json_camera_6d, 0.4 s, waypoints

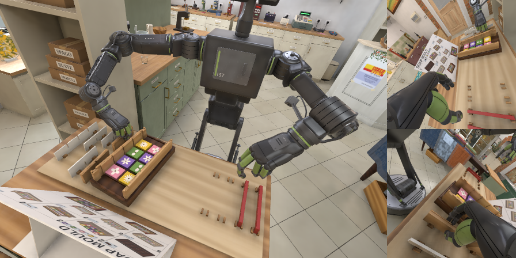R -319 28 837, -10 76 64, 94 29 -20, 18, tips 15 31 124, 24 64 126, 6 63 126, -10 40 66, -21 39 60. L 170 114 511, -10 76 64, 98 -4 19, 60, tips 15 -9 125, 24 -84 125, 6 -84 126, -10 -40 66, -21 -39 59. Base. Camera 647, 10 -76 -64
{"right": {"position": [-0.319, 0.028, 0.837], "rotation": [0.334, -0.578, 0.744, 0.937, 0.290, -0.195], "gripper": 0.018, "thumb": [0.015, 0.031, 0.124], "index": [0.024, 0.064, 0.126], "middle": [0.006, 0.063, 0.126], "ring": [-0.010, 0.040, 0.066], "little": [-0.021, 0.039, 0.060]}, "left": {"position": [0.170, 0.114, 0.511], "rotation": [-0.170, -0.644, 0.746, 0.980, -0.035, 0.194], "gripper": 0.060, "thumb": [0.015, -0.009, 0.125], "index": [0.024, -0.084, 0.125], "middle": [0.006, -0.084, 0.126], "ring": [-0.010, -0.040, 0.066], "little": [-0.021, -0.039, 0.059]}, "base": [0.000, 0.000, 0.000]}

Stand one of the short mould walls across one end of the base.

{"right": {"position": [-0.320, 0.028, 0.837], "rotation": [0.335, -0.577, 0.745, 0.937, 0.291, -0.195], "gripper": 0.000, "thumb": [0.016, 0.039, 0.122], "index": [0.023, 0.058, 0.125], "middle": [0.006, 0.057, 0.124], "ring": [-0.010, 0.041, 0.066], "little": [-0.021, 0.039, 0.059]}, "left": {"position": [0.171, 0.114, 0.511], "rotation": [-0.170, -0.643, 0.746, 0.980, -0.035, 0.194], "gripper": 0.061, "thumb": [0.015, -0.008, 0.125], "index": [0.023, -0.084, 0.125], "middle": [0.006, -0.085, 0.125], "ring": [-0.010, -0.040, 0.066], "little": [-0.021, -0.039, 0.059]}, "base": [0.000, 0.000, 0.000]}
